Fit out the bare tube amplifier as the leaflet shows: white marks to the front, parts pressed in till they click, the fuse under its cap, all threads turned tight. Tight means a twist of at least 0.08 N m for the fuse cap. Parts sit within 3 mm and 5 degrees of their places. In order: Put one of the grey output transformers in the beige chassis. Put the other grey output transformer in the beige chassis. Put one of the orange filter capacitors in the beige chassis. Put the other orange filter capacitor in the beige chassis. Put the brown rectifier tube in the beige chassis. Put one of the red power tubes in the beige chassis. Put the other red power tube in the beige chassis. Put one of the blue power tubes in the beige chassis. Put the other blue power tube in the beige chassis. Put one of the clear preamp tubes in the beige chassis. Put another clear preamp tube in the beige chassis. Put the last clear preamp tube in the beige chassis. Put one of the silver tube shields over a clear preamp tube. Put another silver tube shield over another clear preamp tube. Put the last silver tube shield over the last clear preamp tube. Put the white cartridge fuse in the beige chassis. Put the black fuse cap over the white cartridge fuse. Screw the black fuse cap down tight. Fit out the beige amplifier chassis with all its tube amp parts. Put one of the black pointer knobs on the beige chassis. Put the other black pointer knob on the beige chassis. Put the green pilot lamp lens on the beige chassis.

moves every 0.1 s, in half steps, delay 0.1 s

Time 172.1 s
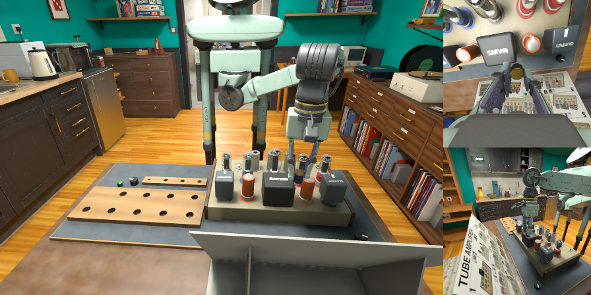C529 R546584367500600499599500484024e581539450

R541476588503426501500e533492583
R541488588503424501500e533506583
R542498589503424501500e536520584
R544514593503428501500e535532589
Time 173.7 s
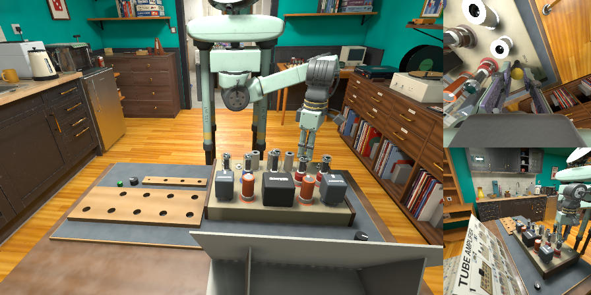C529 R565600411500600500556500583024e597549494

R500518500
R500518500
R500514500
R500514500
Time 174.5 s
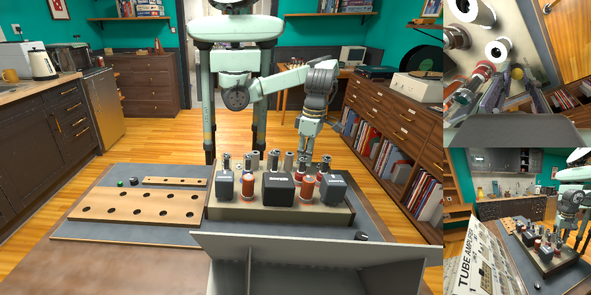C529 R565605411500600500556500583024e598552495

R500504500
R500506500
R500504500
hold
hold
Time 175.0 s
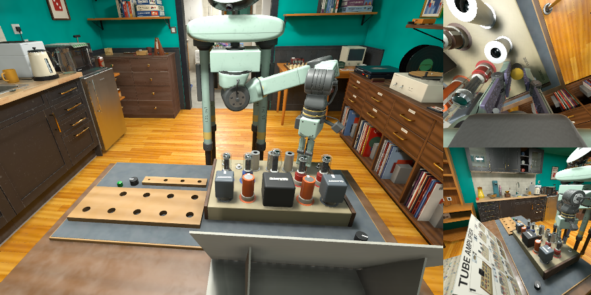C529 R565606411500600500556500583024e598552495

R500504500500544500500
R500504500500588500500
R500504500500604500500
R500504500500604500500
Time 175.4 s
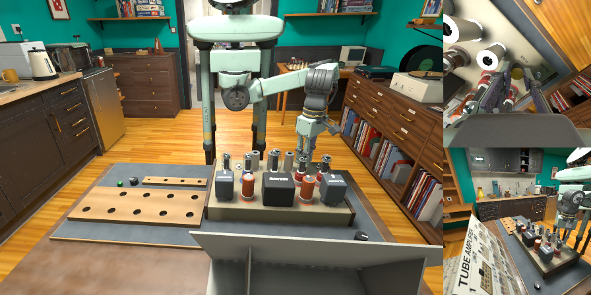C529 R565606411500600500585500553024e599555494

R500504500500604500500e503510501
R500504500500608500500
R500504500500608500500e502508499
R501504502500606500500e498492504
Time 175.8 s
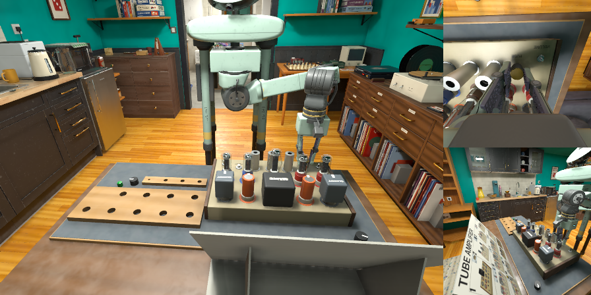C529 R565606411500600500598500480024e600559493

R501504502500608500500
R501504502500606500500e502510499
R501504502500606500500e498494501
R501504502500606500500
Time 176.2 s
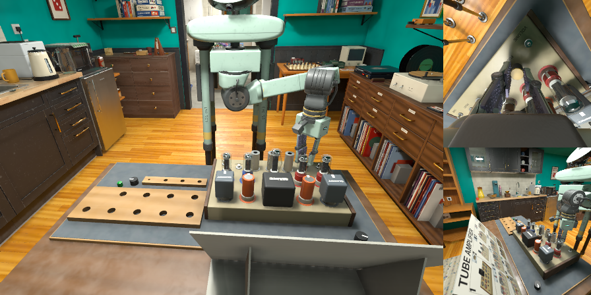C529 R565606411500600500555500417024e600560493

R502504499500606500500e499498498
R502504499500606500500e498494501
R502504499500606500500
R502504499500606500500e501504502
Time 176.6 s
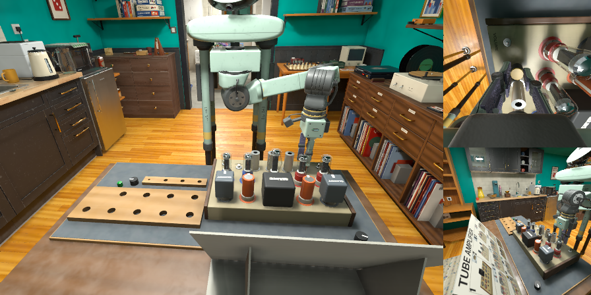C529 R565606411500600500480500402024e600558493

R502504499500604500500e498492501
R502504499500606500500
R502504499500608500500e501502502
R502504499500606500500e499494503
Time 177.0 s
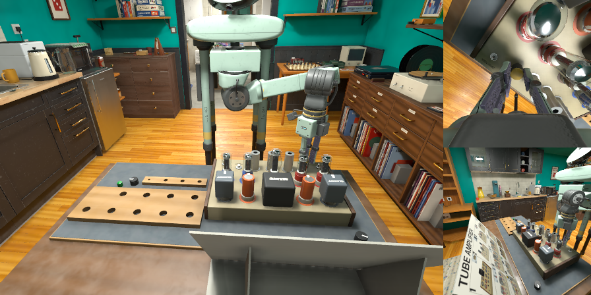C529 R565606411500600500417500444024e600560493

R502504499500606500500
R502504499500598500510
R502504499500564500507
R500502500500524500500
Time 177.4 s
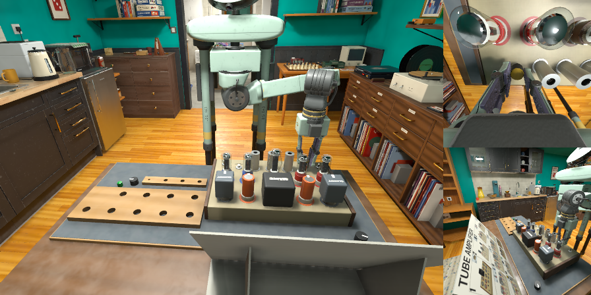C529 R565606411500600500401500513027e600562492

hold
hold
hold
R500500500500456500500
R500500500500412500500
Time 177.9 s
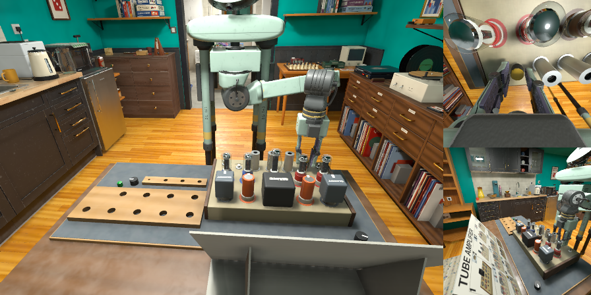C529 R565606411500600500402500518031e600563492

R500500500500394500500e493462511
R500500500500394500500
R500498500500394500500
R500500500498394501500
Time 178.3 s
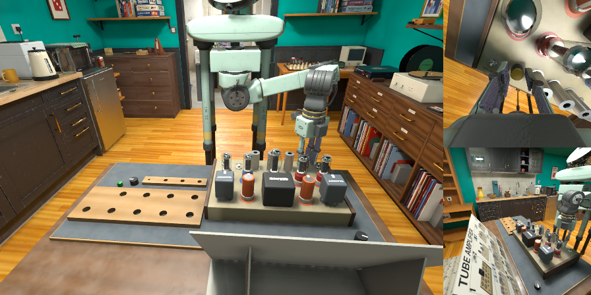C529 R565606411500600500414500449031e599556494

R503500501498394501500
R501500502500394500500e485454510
R500500500500392500500e491476501
R500500500500392500500e498496501
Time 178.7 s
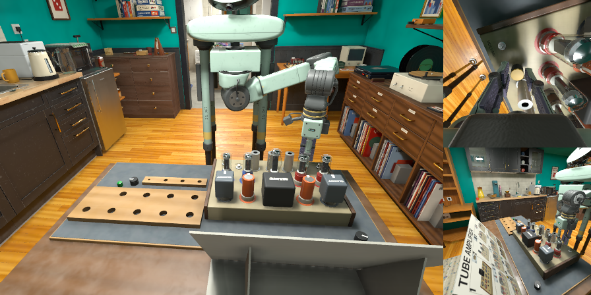C529 R565606411500600500477500403031e597547496

R500500500500396500500e498496501
R500500500500394500500e500500500
R500500500500392500500
R500500500500394500500e502504499
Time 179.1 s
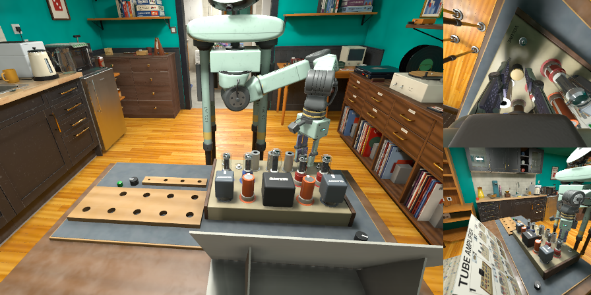C529 R565606411500600500554500416031e596547496

R500500500500394500500e501502502
R500500500500394500500e501504497
R500500500500394500500e500500500
R500500500500394500500e502506499
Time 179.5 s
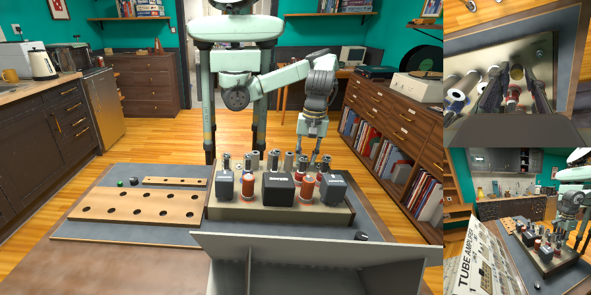C529 R565606411500600500598500479031e596546496

R500500500500392500500e502506499
R500500500500392500500e498496501
R500500500500392500500e500500500
R500500500500394500500e497494499
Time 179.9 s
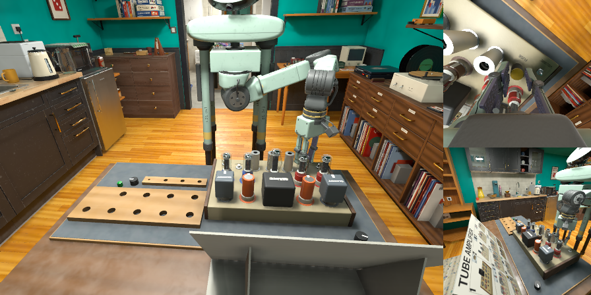C529 R565606411500600500583500555031e596547496

R500500500500394500500e501504497
R500500500500400500500e500500500
R500500500500436500500
hold
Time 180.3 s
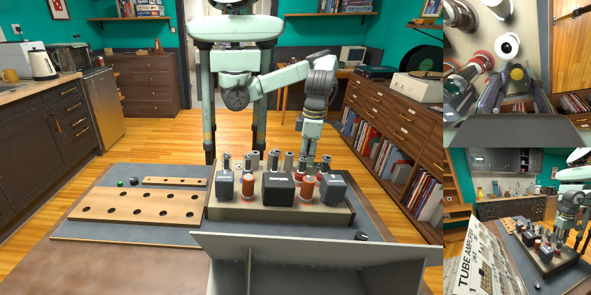C529 R565606411500600500521500598031e596547496

hold
R500500500500500500469
hold
hold
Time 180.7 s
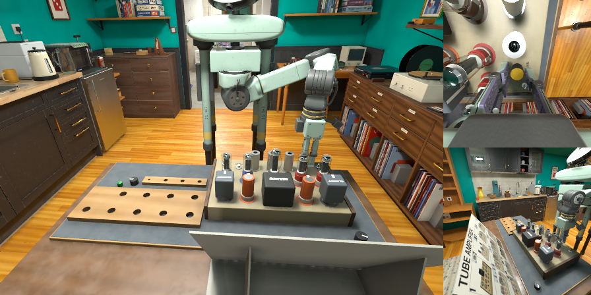C529 R565606411500600500511500599031e596546496

hold
hold
hold
hold
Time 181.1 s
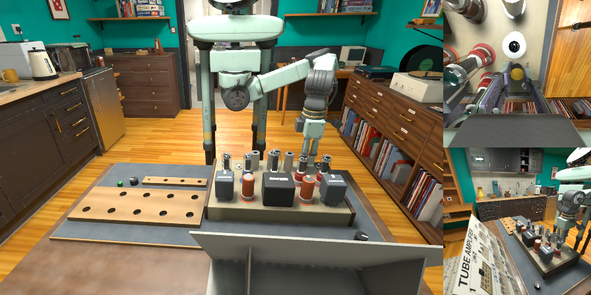C529 R565606411500600500511500599024e596546496

hold
hold
hold
R500500500500544500500
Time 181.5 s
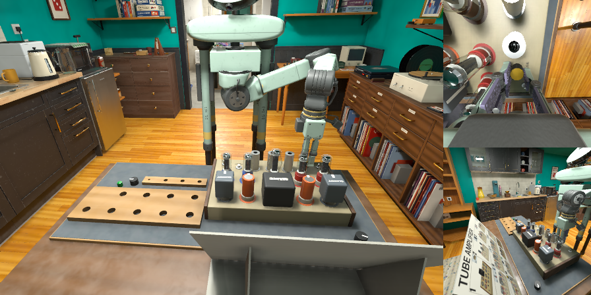C529 R565606411500600500511500599024e596546496

R500500500500588500500
R500500500500606500500
R500500500500608500500
R500500500500610500500e511544488
